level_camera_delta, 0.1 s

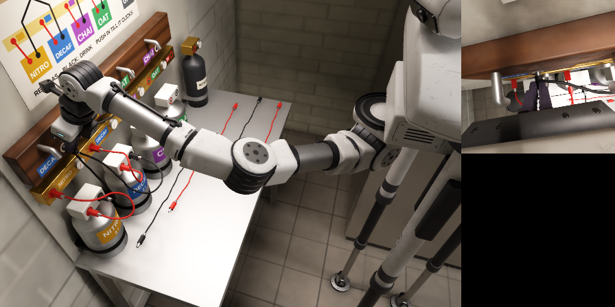R -406 578 588, -46 88 11, 28 3 96, 6. Base. Camera 987, -3 73 69, 100 4 0

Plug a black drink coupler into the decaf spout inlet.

R497503502501500500520 B500500500
